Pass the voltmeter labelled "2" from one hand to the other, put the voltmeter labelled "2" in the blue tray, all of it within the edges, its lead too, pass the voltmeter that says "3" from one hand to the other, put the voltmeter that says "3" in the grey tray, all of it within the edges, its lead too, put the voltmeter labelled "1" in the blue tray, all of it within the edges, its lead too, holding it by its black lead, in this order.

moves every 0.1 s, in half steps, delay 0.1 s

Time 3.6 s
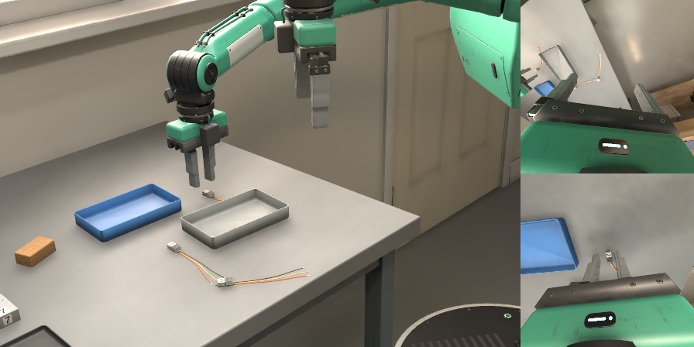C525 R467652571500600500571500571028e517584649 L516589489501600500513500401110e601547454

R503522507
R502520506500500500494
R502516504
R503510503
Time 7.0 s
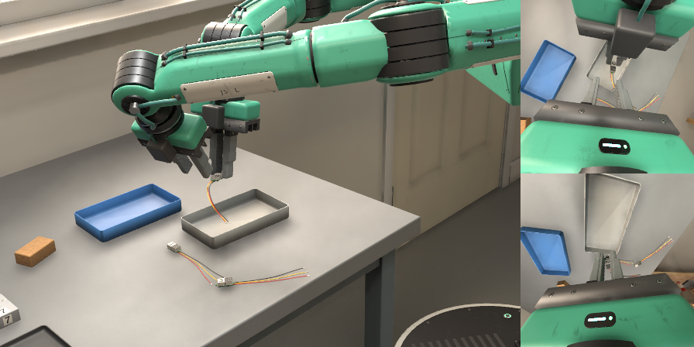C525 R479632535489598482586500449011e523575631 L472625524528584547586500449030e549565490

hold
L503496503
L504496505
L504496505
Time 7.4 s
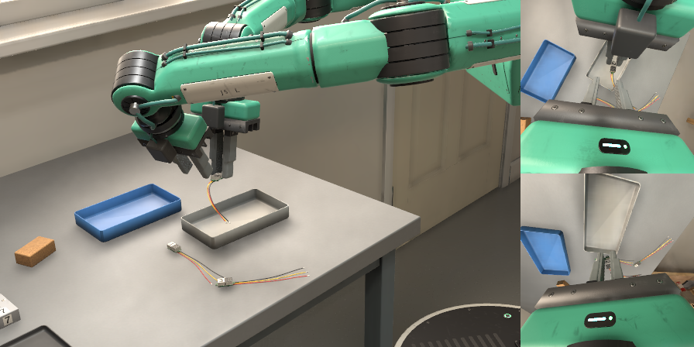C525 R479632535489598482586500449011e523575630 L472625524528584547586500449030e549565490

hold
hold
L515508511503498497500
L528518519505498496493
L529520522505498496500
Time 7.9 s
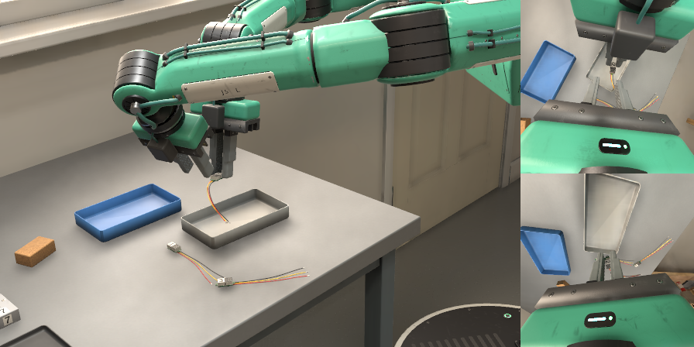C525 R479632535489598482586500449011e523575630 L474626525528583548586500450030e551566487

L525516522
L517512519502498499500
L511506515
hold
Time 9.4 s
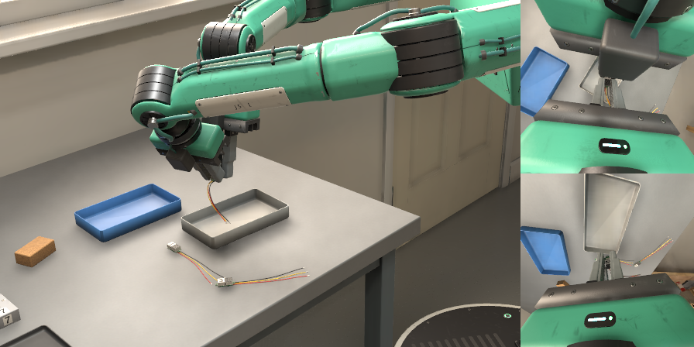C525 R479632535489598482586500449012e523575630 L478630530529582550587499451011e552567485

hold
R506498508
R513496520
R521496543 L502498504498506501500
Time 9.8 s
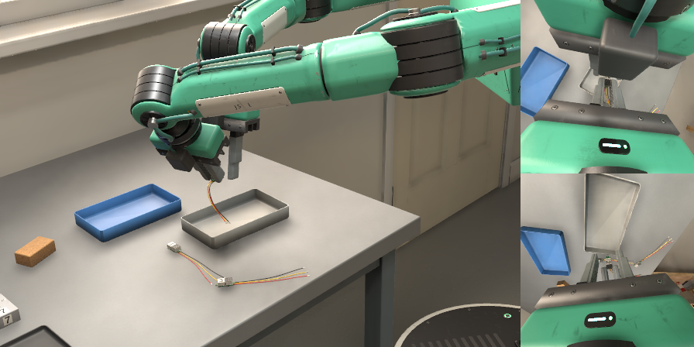C525 R479632535489598482586500449034e522575631 L478630529529582550587499451011e552567485

R527494569 L498498505494514502500
R528494590e471496595 L491498508491528508500
R521494604e474492602 L482496508484544513500
R510496600 L476496510482558519500e453488572
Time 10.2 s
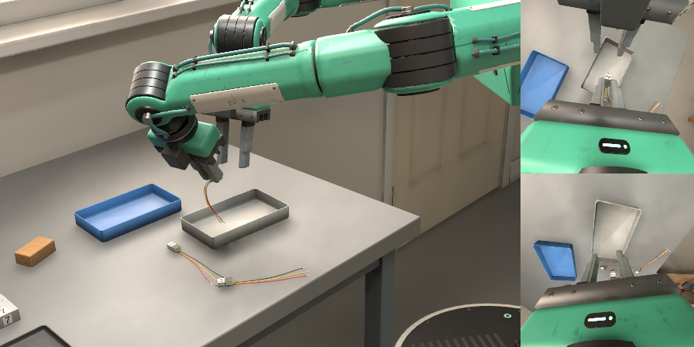C525 R484632548489598482586500449034e517575647 L477631530532584544581500442011e550567488

R502498586 L472496512481568521500e454486576
R500496561 L470496511483572522500e466488569
R502500536 L469498509488574523500e470490563
R502498514 L469496509492576521500
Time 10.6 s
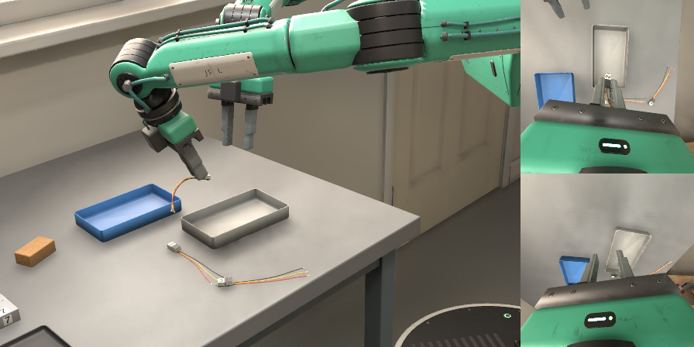C525 R485631566489598481586500449034e515574667 L470630532533593515540500408011e541563504

R501498506 L469496509495576519500
L470500511497574519500
L468498512501576517500
L468498512502578514500e488502529
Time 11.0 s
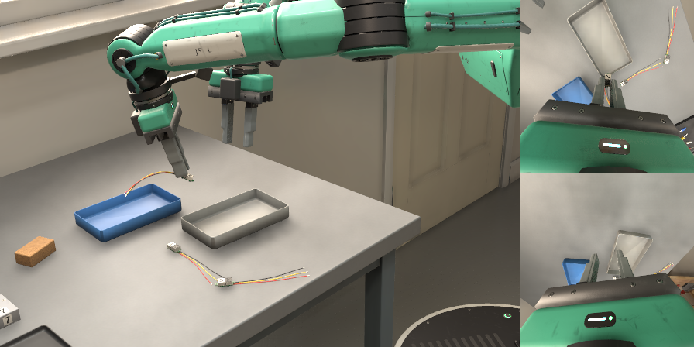C525 R485631568490598482586500449034e515574667 L463630534524597498492500400011e539562509

L468498512503578512500e488504529
L468498512504576509500e489504531
L468500512505578507500
L468498512502578504500
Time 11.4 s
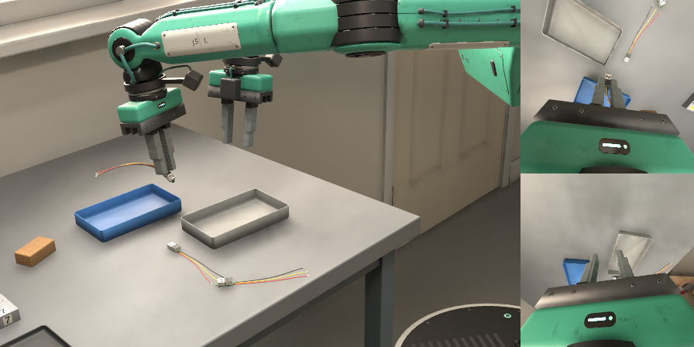C525 R485631568490598482586500449034e515574667 L456630536513599491439500421011e537561513

L470498511499578503500
L470500511496578502500
L467500510496578500500e487514551
L468500512493578499500
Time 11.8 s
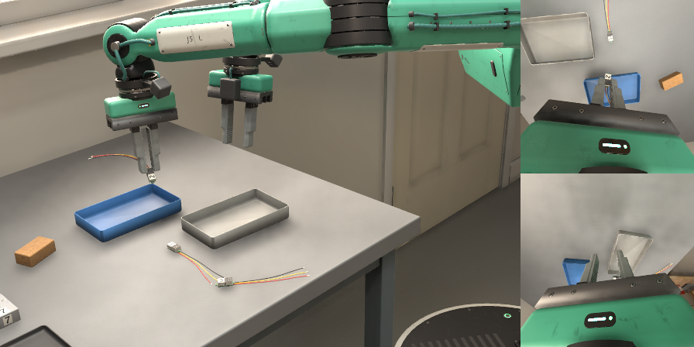C525 R485631567490598482586500449034e515574667 L448630538504599486406500467011e535564519

L468500512490578502500
L472502510486578504500
L469502509485576506500
L469502509484576509500e499502507
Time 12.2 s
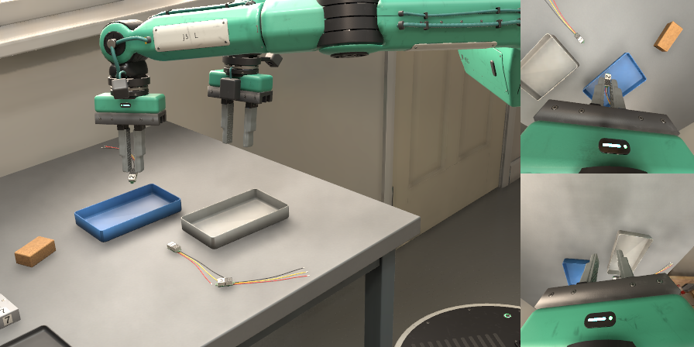C525 R485631568490598482586500449034e515574667 L440631540493597479405500530011e534565526

L470504511483576512500e502496495
L469502509481574517500
L469504509482572519500
L469504509484572524500
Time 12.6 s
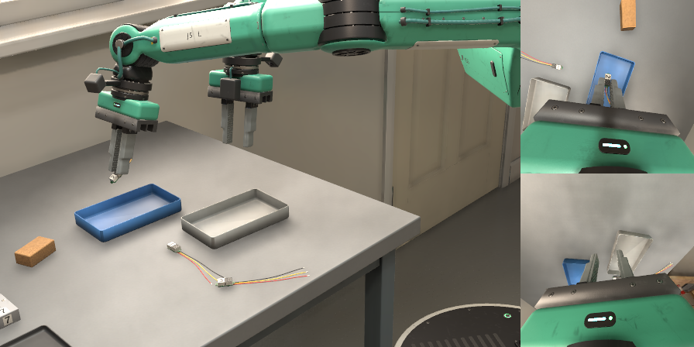C525 R485631568490598482586500449034e515574667 L434633542475594476430499571011e534564523

L471506508486572528500e514502451
L473506507489568531500e517506447
L475504508492560532500e518512451
L482504508495548528500
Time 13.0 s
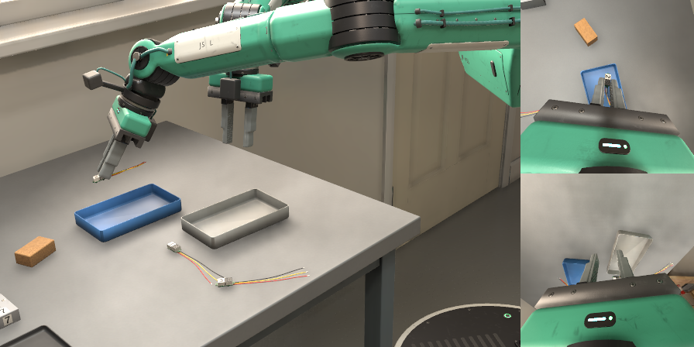C525 R485631567490598482586500449034e515574667 L427634544448584487475499597011e537563513

L490502507497532519500
L495500504500518511500
hold
hold
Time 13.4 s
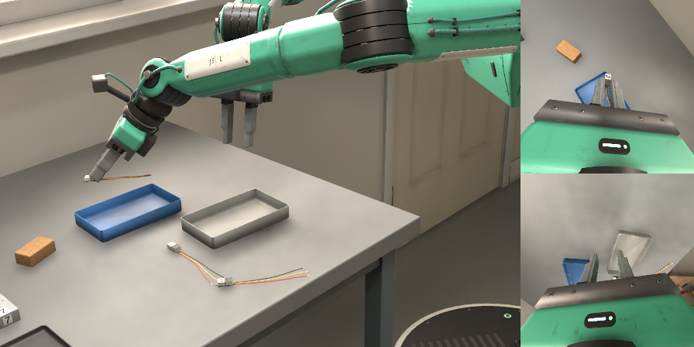C525 R485631567490598482586500449034e515574667 L424635545434575501501500600011e540565506

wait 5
R503498501
hold
hold
L503510501
L502526499
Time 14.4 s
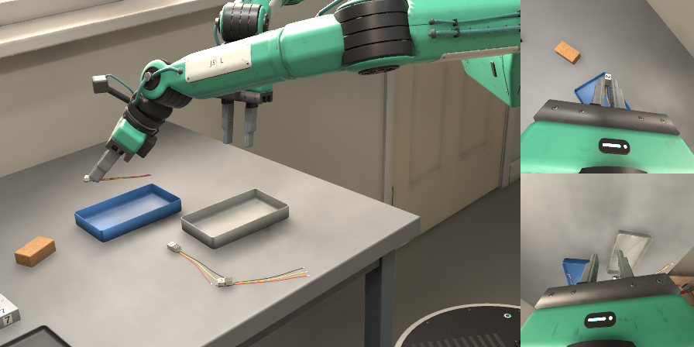C525 R485631567490598482586500449034e515574667 L424635545434575501501500600011e540565505

L501546497
L500558496498500501500
L501562497
L502554499
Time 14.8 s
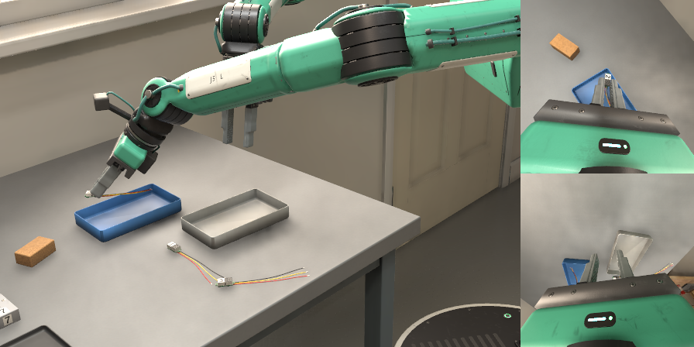C525 R485631567490598482586500449034e515574667 L423645544434575501501500600011e539571507

R503498501 L502538499e493528518
L502526499
L503514501
L503508501
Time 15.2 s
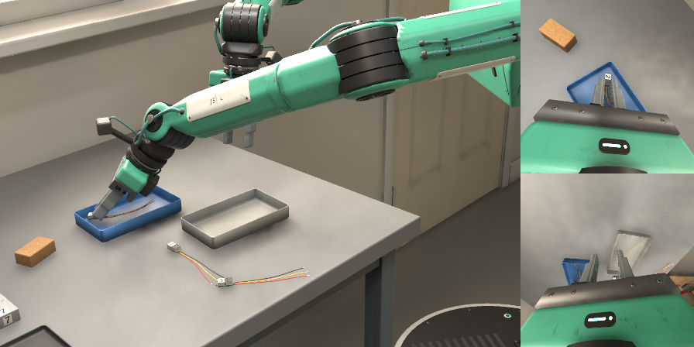C525 R485631567490598482586500449034e515574667 L423654544434575501501500600011e538576509

hold
hold
hold
L505498502500500500510
L505498502500500500506
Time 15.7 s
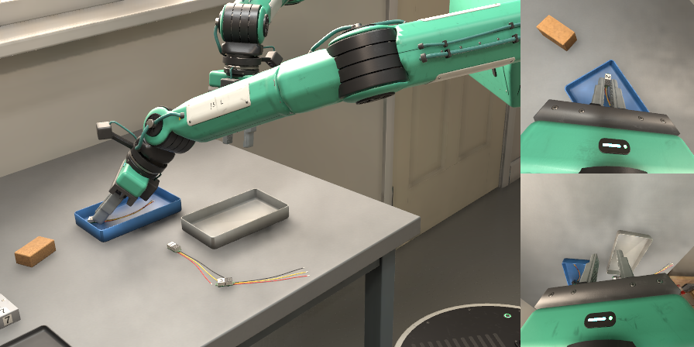C525 R485631567490598482586500449034e515574667 L423655544434575501501500600011e538577509

hold
hold
L503488501
L504474500
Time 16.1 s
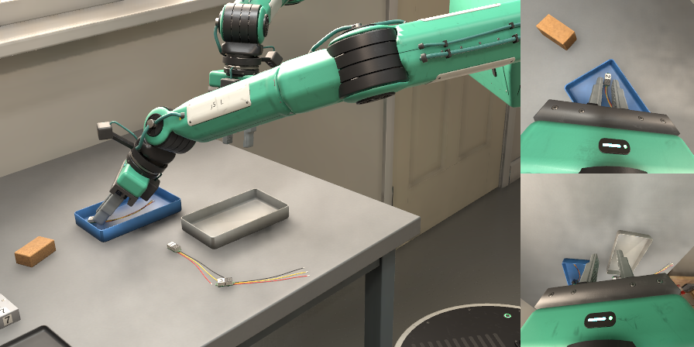C525 R485631567490598482586500449034e515574667 L423656544434575501501500600017e538577509

L517460488500500496500
L534448472500498489500
L552448454499498483506
L567458439501496476500e527462447
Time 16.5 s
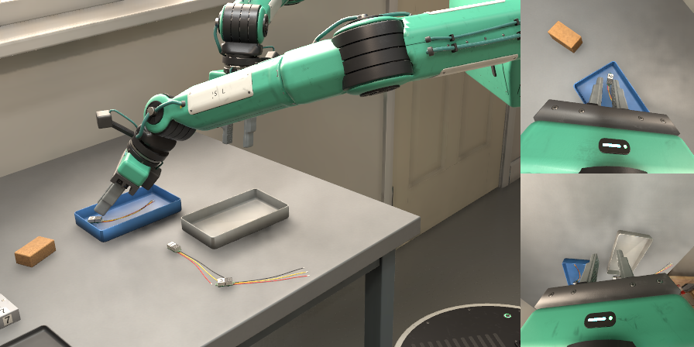C525 R485631567490598482586500449034e515574667 L426648541437577500501500600017e540572504

L578470428500494470503e537468443
L582478423502494469500e535472446
L584484423502494469504e536482447
L584486423501494467500e538490451
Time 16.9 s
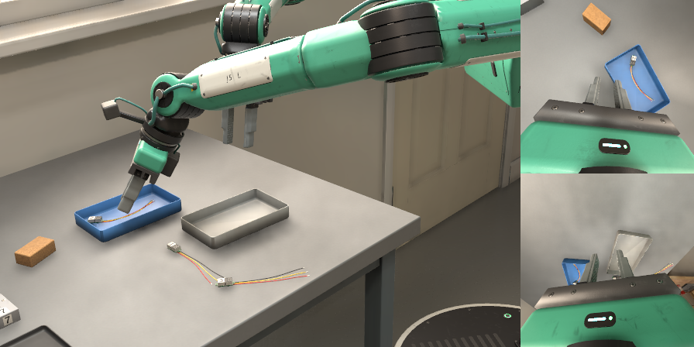C525 R485631567490598482586500449034e515574667 L441642526452588499497500600026e548563491

L586492422501494467504e534494457
L586496422503494466500e537498458
L586504422503494466500e533500464
L584510423504494468500
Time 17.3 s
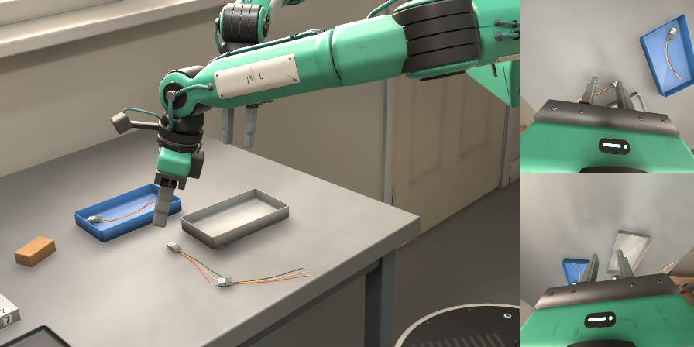C525 R485631567490598482586500449034e515574667 L461640507477597499492500600034e559560478

L578522428503494471500
L568536436502496473500
L552542454502496480500
L532536473501498487500
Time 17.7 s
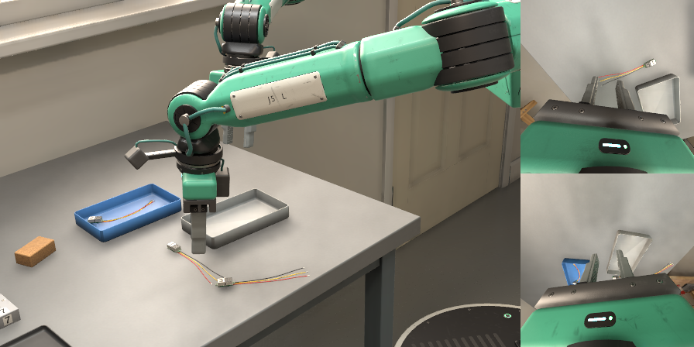C525 R485631567490598482586500449034e515574667 L474645494494600500489500599034e564563472

L515522489
L506510499
hold
hold
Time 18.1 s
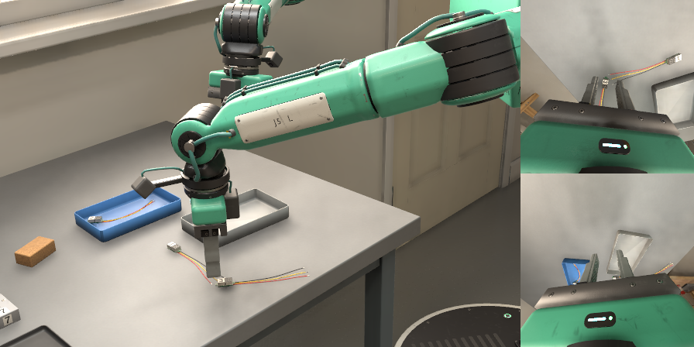C525 R485631567490598482586500449034e515574667 L478651490500600500488500599034e565566471

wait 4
L502496504
hold
hold
hold
L504508500500500500494e492500508
L506520499
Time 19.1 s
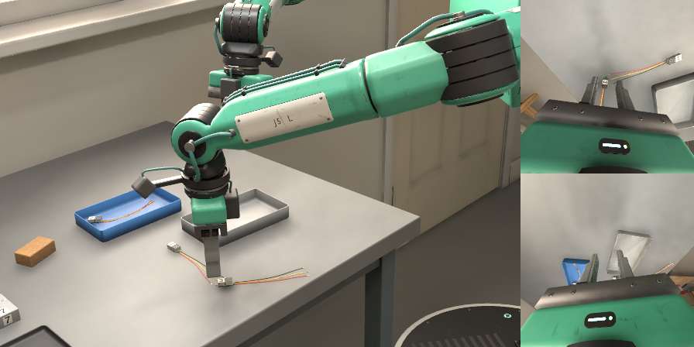C525 R485631567490598482586500449034e515574667 L478651490500600500488500599034e565566471

L504524500
L503522501498500501495
L503516501
L503508501
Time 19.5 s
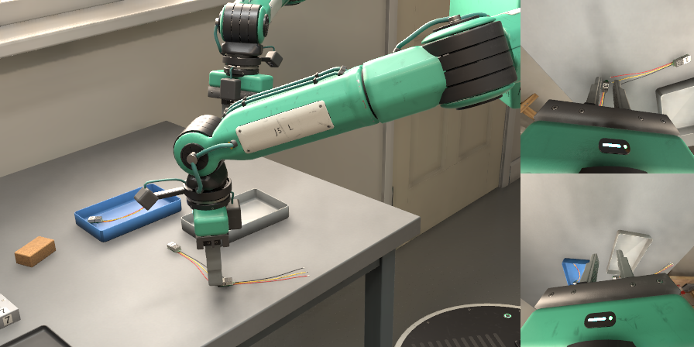C525 R485631567490598482586500449034e515574667 L479656490500600500488500599023e564567472

L503502501
hold
L502498504500500500485
hold
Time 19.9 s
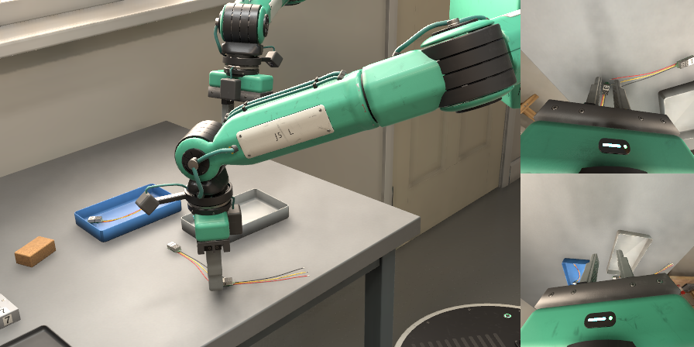C525 R485631567490598482586500449034e515574667 L479657490500600500488500599023e564568472

hold
hold
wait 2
R502496499502492499500 L503490501
R500492496507480497500 L503480501
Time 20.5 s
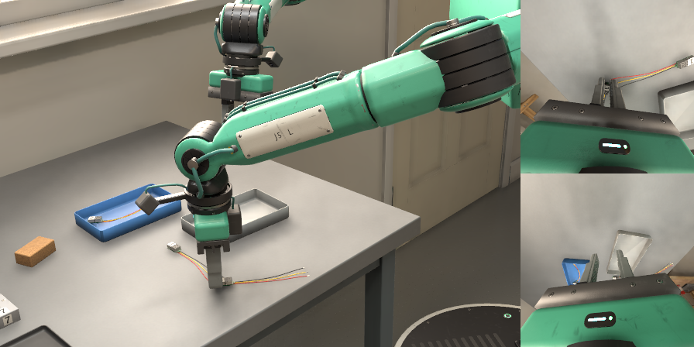C525 R485631567490598482586500450034e515574667 L479657490500600500488500599011e564568472

R502488488514464496500 L503464501
R502486484518450497496 L503450501
R502484480522440495500 L503440501
R499484478527434497500 L502438506e501474502
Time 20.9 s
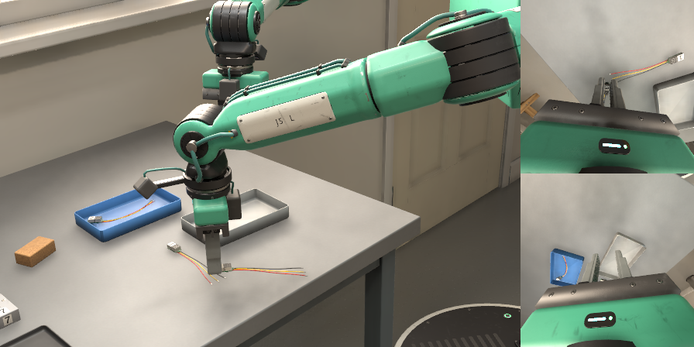C525 R484629564497600491597501477030e515573659 L479649490500600500488500599011e566565471

R499486478529430501500 L499436509500498500500e498472505
R499486478528428503500 L500438515e497472508
R500490480525430509500 L498448527500494500500
R499490478524430511500 L495454539500492500500
